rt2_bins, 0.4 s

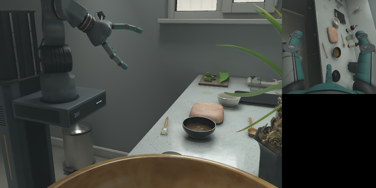R 392 -25 1129, 51 65 -56, 85 -49 21, 142, tips 0 -82 147, 71 41 147, -71 41 147. Camera 788 -844 1237, -36 89 -29, 93 38 0

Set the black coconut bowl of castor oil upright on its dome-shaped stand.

0 138 127 124 126 129 126 0 128 128 128 128 128 128 128 128 128
